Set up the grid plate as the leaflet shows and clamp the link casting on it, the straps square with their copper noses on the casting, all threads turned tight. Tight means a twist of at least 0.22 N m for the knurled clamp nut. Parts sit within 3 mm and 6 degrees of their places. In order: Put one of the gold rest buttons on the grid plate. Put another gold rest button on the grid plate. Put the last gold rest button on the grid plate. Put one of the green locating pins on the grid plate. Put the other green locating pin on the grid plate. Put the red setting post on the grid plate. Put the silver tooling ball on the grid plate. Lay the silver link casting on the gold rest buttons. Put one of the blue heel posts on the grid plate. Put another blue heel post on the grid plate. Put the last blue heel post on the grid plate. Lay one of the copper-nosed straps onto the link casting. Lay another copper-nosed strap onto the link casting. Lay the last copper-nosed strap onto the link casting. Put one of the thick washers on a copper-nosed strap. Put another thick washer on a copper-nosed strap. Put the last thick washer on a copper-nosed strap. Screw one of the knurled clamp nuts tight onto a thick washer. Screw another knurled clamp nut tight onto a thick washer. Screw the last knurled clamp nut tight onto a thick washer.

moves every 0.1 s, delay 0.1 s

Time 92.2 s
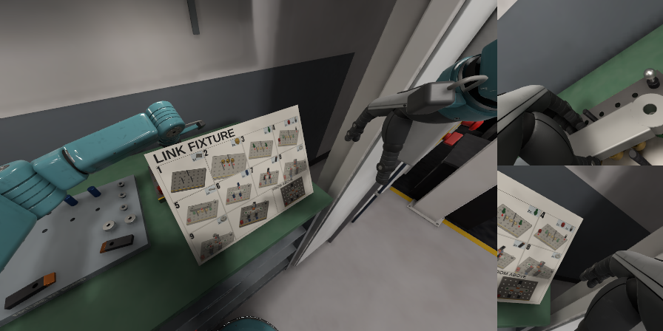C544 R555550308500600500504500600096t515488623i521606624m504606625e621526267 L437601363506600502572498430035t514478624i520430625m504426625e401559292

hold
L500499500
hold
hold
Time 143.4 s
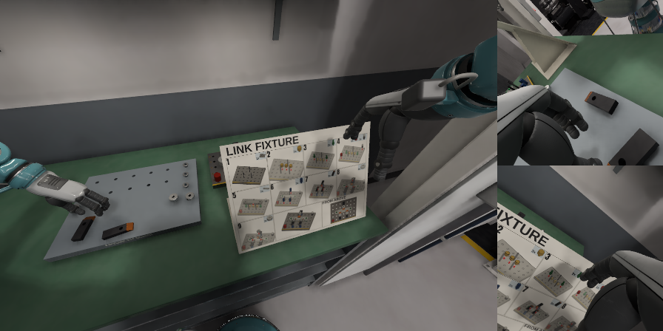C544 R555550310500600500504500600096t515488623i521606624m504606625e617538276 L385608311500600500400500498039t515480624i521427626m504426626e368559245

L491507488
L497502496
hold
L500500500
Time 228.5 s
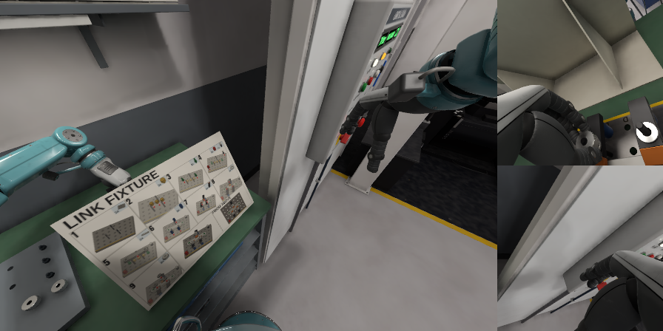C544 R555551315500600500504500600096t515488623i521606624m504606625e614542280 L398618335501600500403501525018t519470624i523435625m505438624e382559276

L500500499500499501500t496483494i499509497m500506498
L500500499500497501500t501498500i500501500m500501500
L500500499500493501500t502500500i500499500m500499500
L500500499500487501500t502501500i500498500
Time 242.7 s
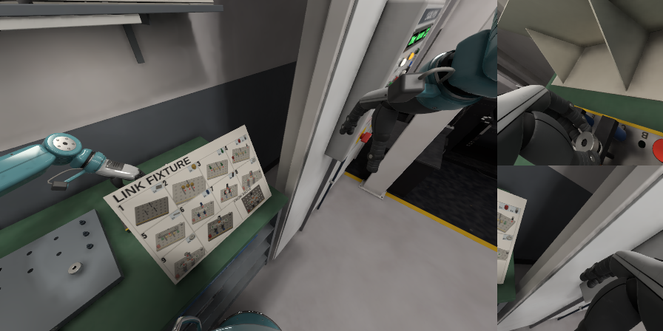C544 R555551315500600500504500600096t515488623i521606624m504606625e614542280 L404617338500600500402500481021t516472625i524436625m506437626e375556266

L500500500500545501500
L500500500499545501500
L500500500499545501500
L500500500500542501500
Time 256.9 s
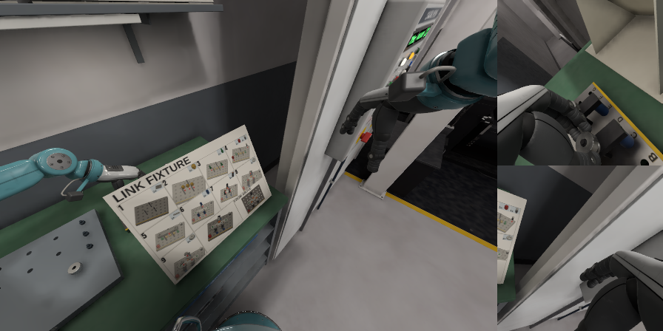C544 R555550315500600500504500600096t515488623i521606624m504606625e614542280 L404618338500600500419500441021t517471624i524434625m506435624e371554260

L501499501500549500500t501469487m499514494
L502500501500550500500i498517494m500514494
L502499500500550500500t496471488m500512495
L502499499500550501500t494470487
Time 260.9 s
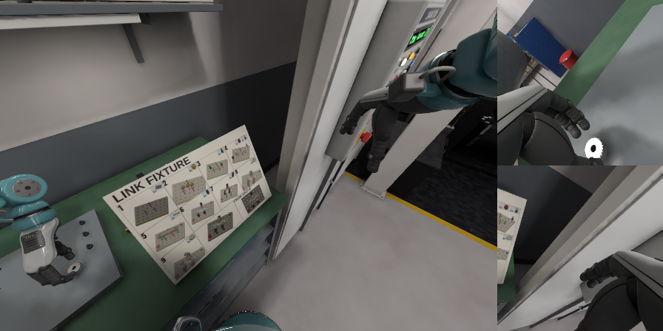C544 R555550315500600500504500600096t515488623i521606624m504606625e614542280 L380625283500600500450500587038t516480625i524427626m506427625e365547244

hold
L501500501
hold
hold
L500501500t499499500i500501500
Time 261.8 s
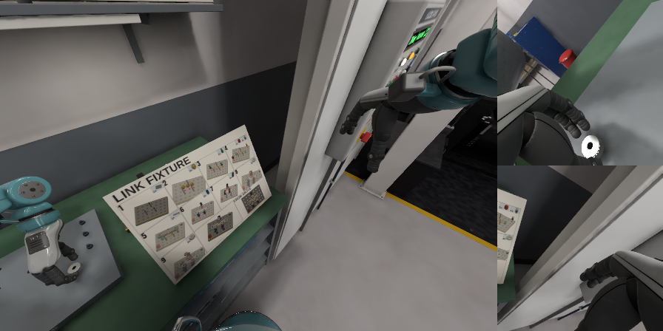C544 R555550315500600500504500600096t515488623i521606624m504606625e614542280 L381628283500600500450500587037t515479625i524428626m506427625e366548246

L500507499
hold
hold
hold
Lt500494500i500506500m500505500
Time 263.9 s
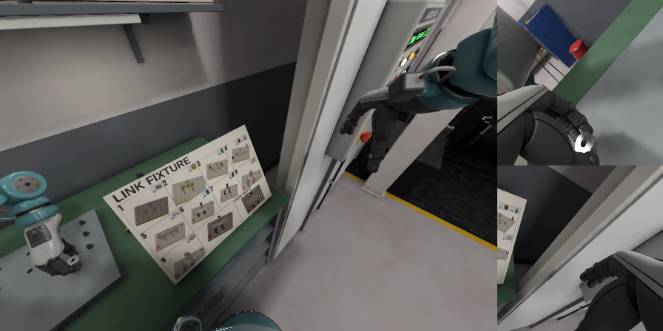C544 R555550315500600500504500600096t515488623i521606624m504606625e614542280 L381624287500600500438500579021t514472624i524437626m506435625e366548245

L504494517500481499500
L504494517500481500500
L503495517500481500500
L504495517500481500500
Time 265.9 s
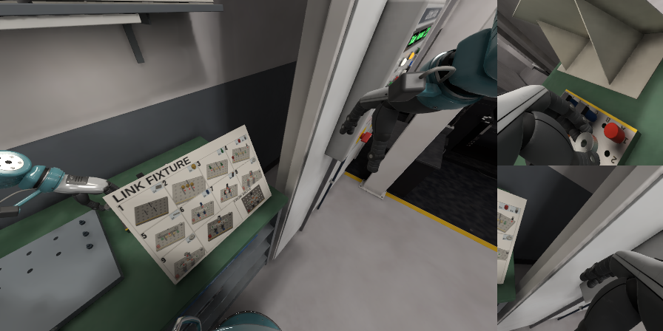C544 R555550315500600500504500600096t515488623i521606624m504606625e614542280 L390614325501600499414500448021t515472624i524437626m506436625e366547247

L504495517501481500500
L504495517500481500500
L504495518500481500500
L504496518500481500500t501489497m500504499e500496504
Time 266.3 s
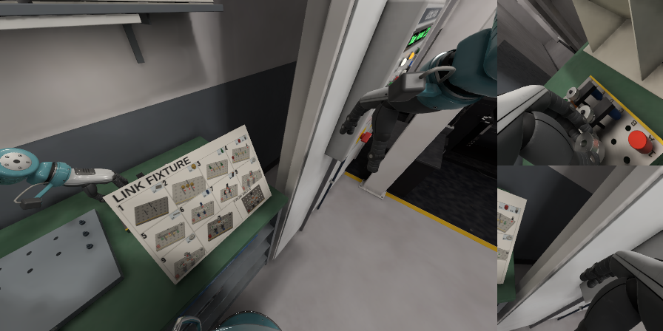C544 R555550315500600500504500600096t515488623i521606624m504606625e614542280 L392612332500600500432500427021t515472624i524437626m506436625e366547248

L504496517500481500500e501496505
L504495517501481500500e501499504
L504496517500481500500
L504496517500481500500
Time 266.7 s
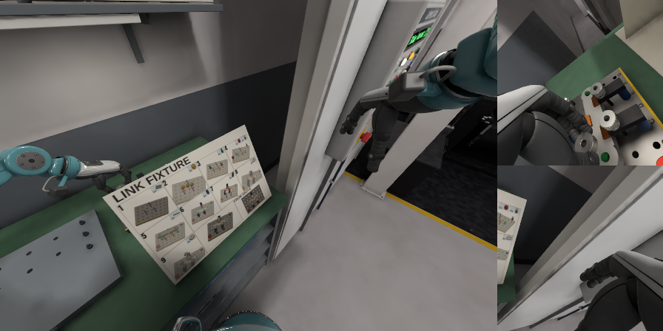C544 R555550315500600500504500600096t515488623i521606624m504606625e614542280 L393611338500600500452500412021t514472624i524437626m507435625e367546250

L504495518500480500500
L505496517500480500500
L504496517500481500500
L504497517501481500500
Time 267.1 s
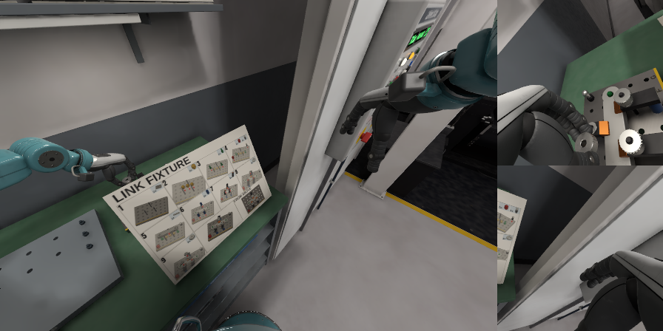C544 R555550315500600500504500600096t515488623i521606624m504606625e614542280 L395609346500600499478500402021t514472624i524437626m507435625e368547254

L504497518501481500500
L504497517500481500500
L504497517500481500500
L504501514500484500500
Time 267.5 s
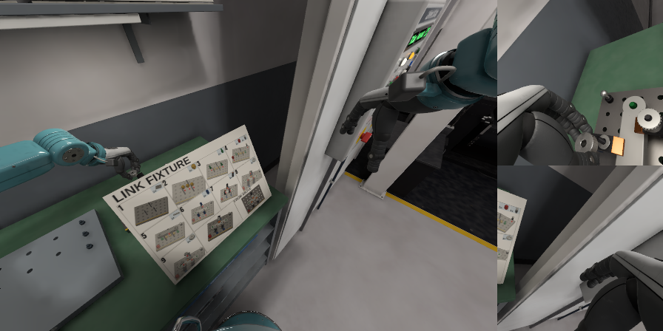C544 R555550315500600500504500600096t515488623i521606624m504606625e614542280 L397608353501600500506500400021t514472624i524437626m507435625e371549261

L503507510500489500500
L501509505500494500500
L500506502500497501500
hold
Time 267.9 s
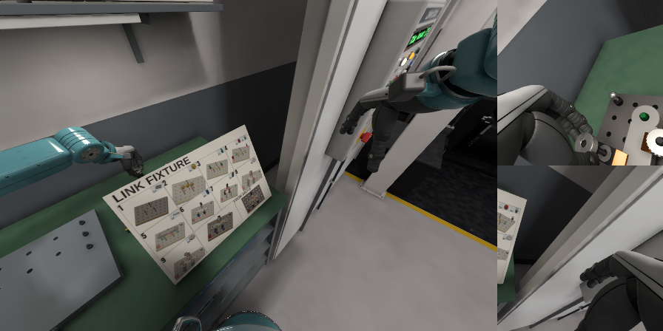C544 R555550315500600500504500600096t515488623i521606624m504606625e614542280 L398610357500600500521500402021t514472624i524437626m507435625e374552266

hold
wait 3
L500500499
hold
hold
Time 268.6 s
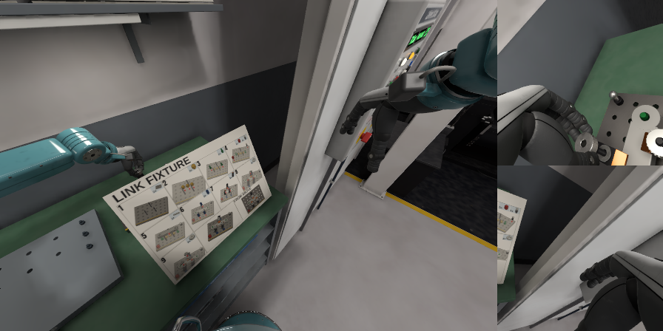C544 R555550315500600500504500600096t515488623i521606624m504606625e614542280 L398611357500600500521500402021t514472624i524437626m507435625e374552266

hold
L500501500499500498500
L501504500499500497500
L501506500
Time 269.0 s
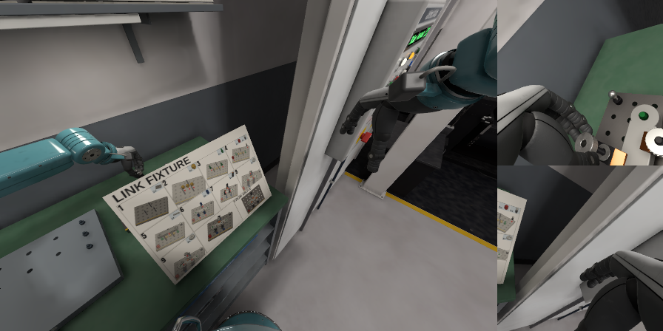C544 R555550315500600500504500600096t515488623i521606624m504606625e614542280 L398611357502600499521499402021t514472624i524437626m507435625e374552266

L500508500500500500500
L500510500501500502500
L500512500t503489498m499504499
L500508499
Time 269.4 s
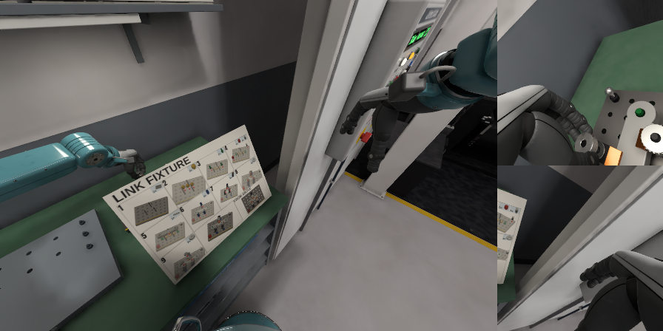C544 R555550315500600500504500600096t515488623i521606624m504606625e614542280 L398615357501600500521500402021t514472624i524437626m506435625e374553267

hold
L500500500
hold
L500500500500503501500
L500500499500517501500
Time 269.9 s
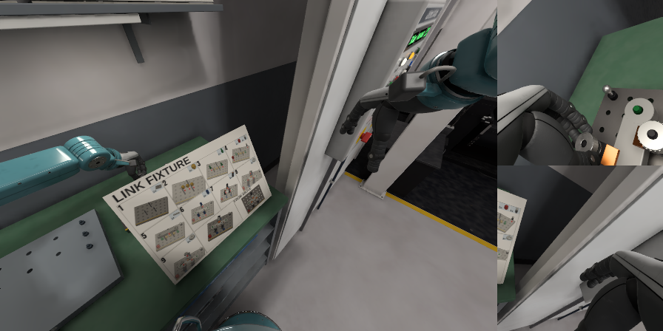C544 R555550315500600500504500600096t515488623i521606624m504606625e614542280 L398616357501600500521500402021t515472625i524437626m506436625e374554267

L500500499500531500500
L499500499500537500500
L499500500500538500500t500489497i499509498
L499500500500538500500
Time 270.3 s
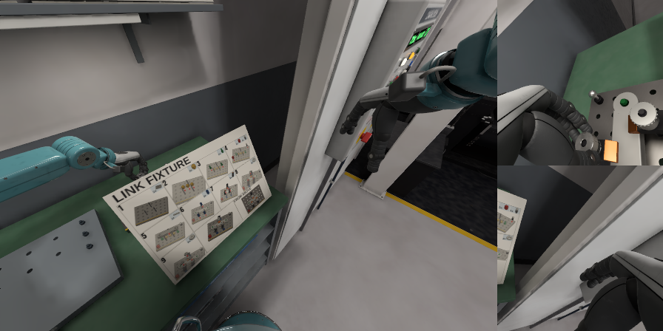C544 R555550315500600500504500600096t515488623i521606624m504606625e614542280 L398616357500600500484500401021t516471625i524436626m505436625e373553265

L499500500500539500500
L499500500500540500500
L499500500500542500500
L500500500500540500500
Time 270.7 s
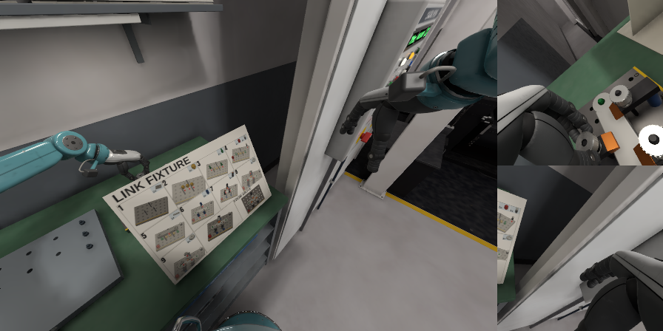C544 R555550315500600500504500600096t515488623i521606624m504606625e614542280 L398616357500600500434500425020t516471625i525436626m506436625e377556271

L500500500500525499500
hold
hold
L500500500500501501500
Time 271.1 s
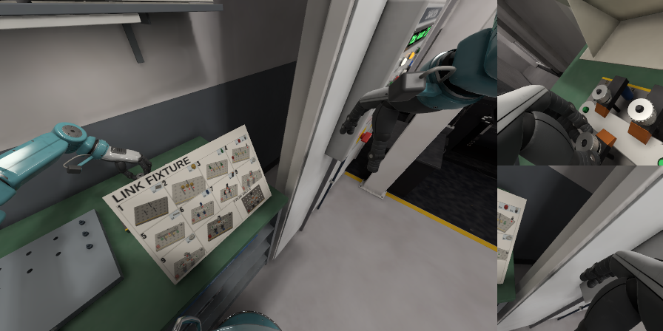C544 R555550315500600500504500600096t515488623i521606624m504606625e614542280 L398616357501600500411501454020t516471625i524436626m506436625e384558280

hold
Lt499490497
L501500501t499493498i499506498m500502499
L505499503t500498500i500502500m500501500
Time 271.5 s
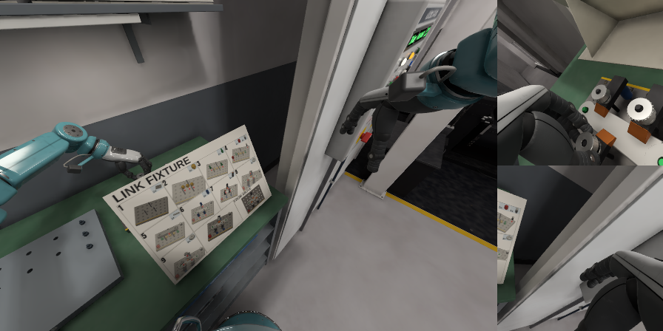C544 R555550315500600500504500600096t515488623i521606624m504606625e614542280 L398616357500600500411500455020t515471624i524437626m506436625e384558280

L508499506500498500500t501500500i500499500m500499500
L507499511500494500500t501500500i500497500m500498500e504496505
L505500515500489499500t500498499i500496500m500497500
L506500516500487499500t499496499i500496500m500496500
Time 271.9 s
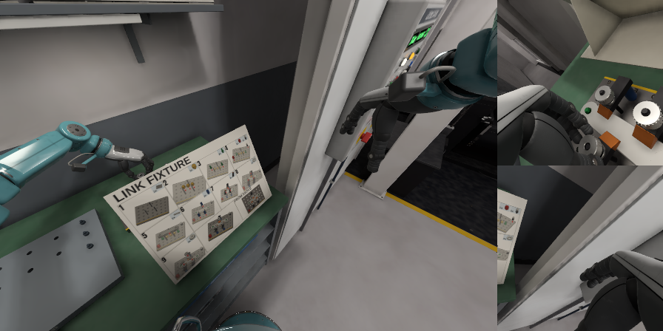C544 R555550315500600500504500600096t515488623i521606624m504606625e614542280 L399616360500600500414500450030t516480626i524436626m506435625e386557282

L509500514500487500500t499498499i500492500m500493500
L513500511500487500500i500492499
L514500506501486499500t503496498i499495499m501496500
L514500499500486499500t505494499
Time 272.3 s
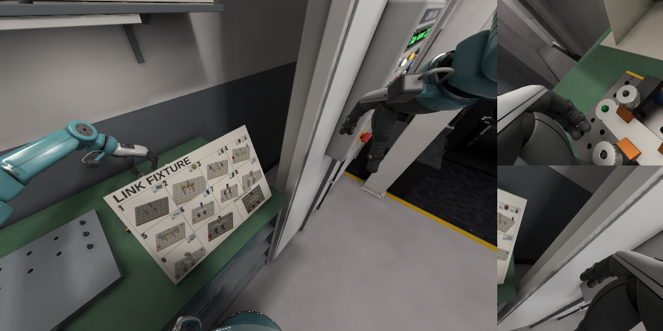C544 R555551315500600500504500600096t515488623i521606624m504606625e614542280 L402617365500600500425500434041t509484625i524428626m506428625e385557281

L510500493500486500500t507495499
L508499488500486499500t511496500i500501500
L504499485499486499500t515499501
L497500484499485499500t515506502
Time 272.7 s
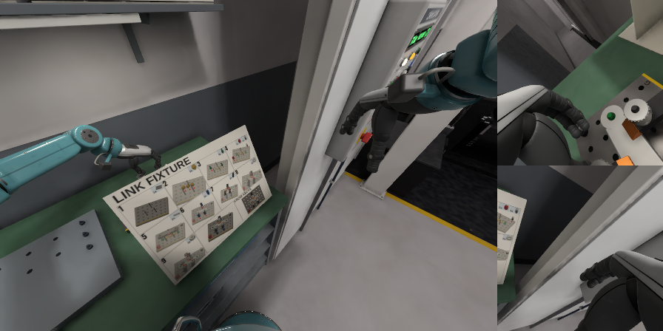C544 R555551315500600500504500600096t515488623i521606624m504606625e615542279 L405617363500600501437501422029t505471621i524427625m507427625e381556275

L488501488500485500500t510511503
L483502495500486500500t504511502
L483502500500486500500t500510502
L485500505500486500500t498507501
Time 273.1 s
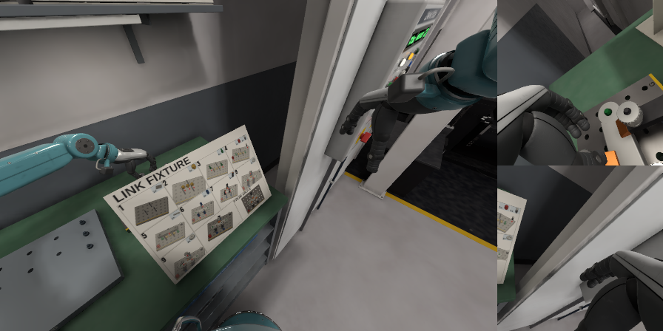C544 R555551315500600500504500600096t515488623i521606624m504606625e614542280 L402616359500600500454500411035t524478624i524428625m507427625e376554270

L488500509500486500500t497504501e501496504
L492500513500487500500t495500500
L497500515500487500500t494497500
L502500514500486500500t494492500
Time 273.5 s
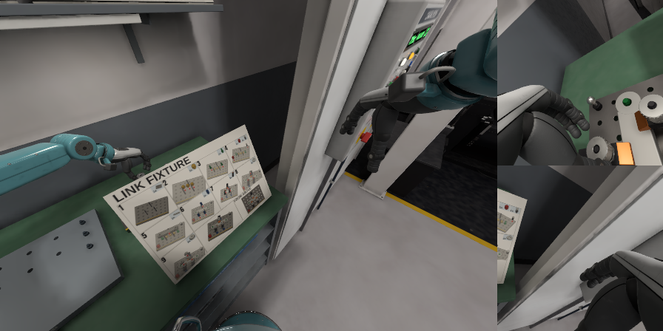C544 R555550315500600500504500600096t515488623i521606624m504606625e614542280 L396616362500600500473500404047t523490625i524428625m507427625e376553271

L507499512501486500500t494487499
L512499508501487500500t499484499
L515500503500487499500t504482499
L515500497500486499500t510483499
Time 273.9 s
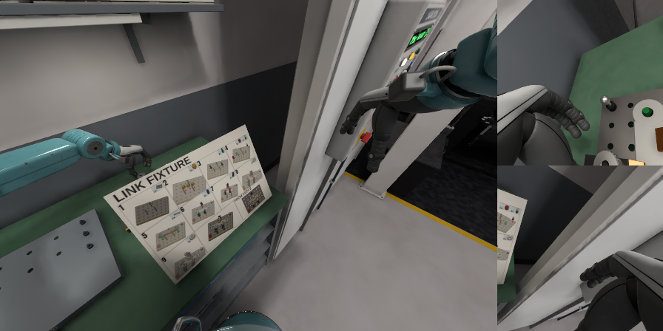C544 R555550315500600500504500600096t515488623i521606624m504606625e615542280 L397616366500600500495500400043t504485623i524428625m507427625e379553274

L513500492500486499500t513489500
L510500488500486499500
L502500484500486500500t513507503
L493502485499486500500t509512503
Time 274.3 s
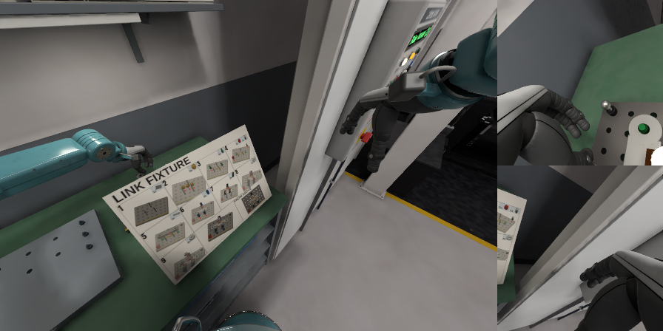C544 R555550315500600500504500600096t515488623i521606624m504606625e614542280 L400616363501600501515501401020t516463621i524428625m507427625e377553271

L487502487499486500500t504516503
L483503492499485501500t498517503
L481503496499486501500t493515502
L481503502499486501500t490510501
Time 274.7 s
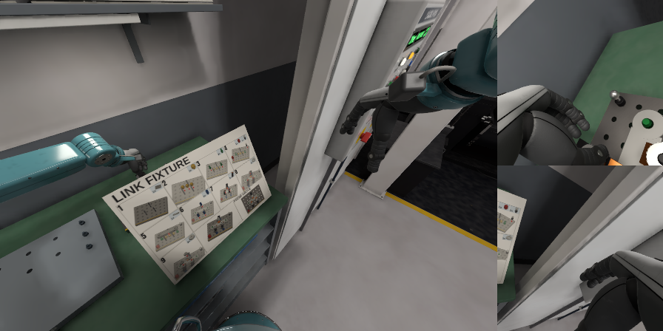C544 R555550315500600500504500600096t515488623i521606624m504606625e614542280 L397616360501600501532501405034t529476624i524428625m507427625e376553270

L483502506499486501500t489503500e506499510
L489502510499486501500t488494500
L495501513500486500500t491487500
L502500512501487500500t495482500
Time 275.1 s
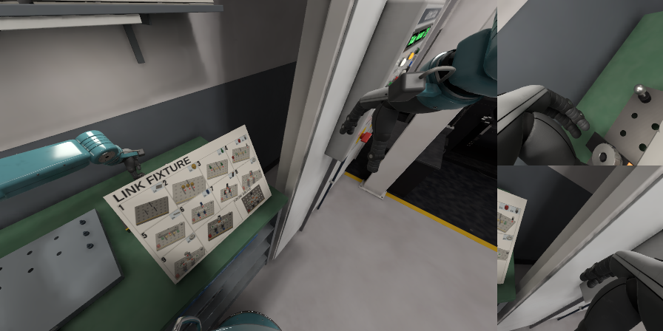C544 R555550315500600500504500600096t515488623i521606624m504606625e614542280 L391617362500600499553499415054t513497624i524428625m507427625e379554275

L508499510501487500500t503479500
L513500506500486500500t510480500
L516500500500486500500t514484500
L517501494500486500500t516494500
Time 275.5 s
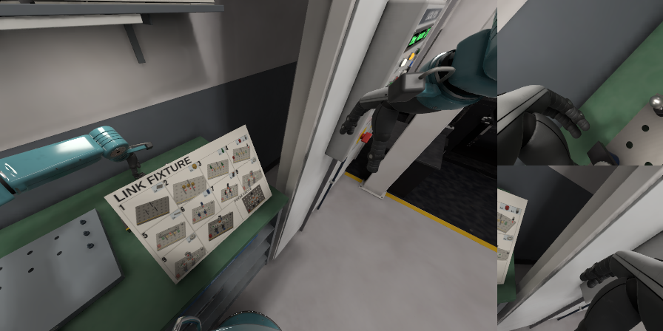C544 R555550315500600500504500600096t515488623i521606624m504606625e615542280 L393616365500600500568500427028t503471622i524428625m507427625e383555279

L513501488500486500500t513504502
L505503484499486500500t509511503
L499503482499486500500t503516504
L493503483499486500500t497519503
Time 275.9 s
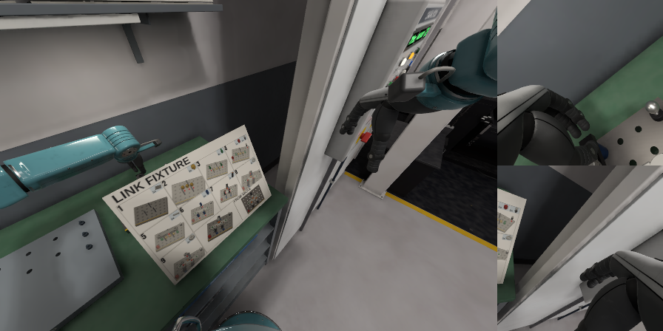C544 R555550315500600500504500600096t515488623i521606624m504606625e614542280 L396616361500600501581501442021t525464621i524428625m507427625e384556280

L488503485498486500500t495520503
L484504489498486500500t488516502
L482503494499486500500t487507501
L484502500499486501500t487498500e506498507
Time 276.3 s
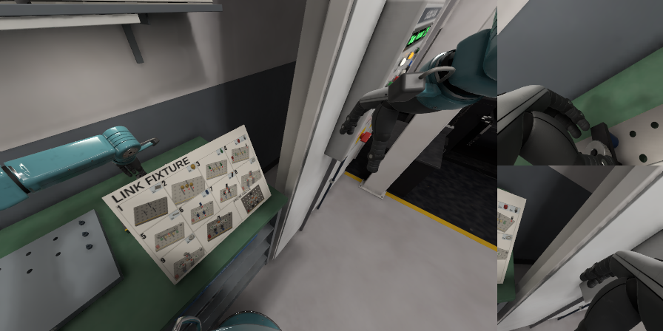C544 R555551315500600500504500600096t515488623i521606624m504606625e614542280 L393616357501600501590500457047t527489625i524428625m507427625e384556280

L487502505499486501500t490489500
L492501510499486501500t494483499
L497501511499486500500t501478500
L503501510500486500500t509475500
